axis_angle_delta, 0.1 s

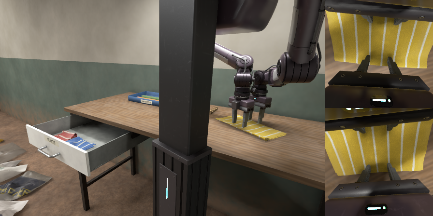R 427 6 879, -5 1 -100, 25 97 0, 48. L 327 34 877, 5 -1 -100, -25 -97 -1, 51. Base. Camera -515 -378 1202, 62 73 -28, 76 -65 0

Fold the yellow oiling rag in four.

right position: 0.0 0.1 -0.3
left position: 0.0 0.0 -0.1
